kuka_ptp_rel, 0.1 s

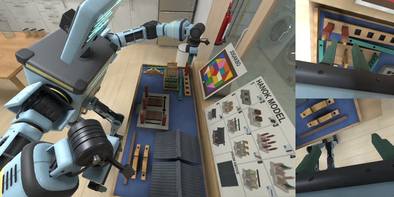R joints 148 73 -91 118 109 -107 49, 402 -363 1030, 0 0 -100, -1 -100 0, 110. L joints 126 49 -84 66 89 -100 26, 612 422 950, 0 0 -100, 15 -99 0, 32. Torso joints 349. Base. Camera 549 -438 1506, -18 62 -76, 96 27 -1

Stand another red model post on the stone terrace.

L: PTP_REL {A1 -1.15, A2 0.19, A3 0.03, A4 0.50, A5 -0.30, A6 1.05, A7 0.27}
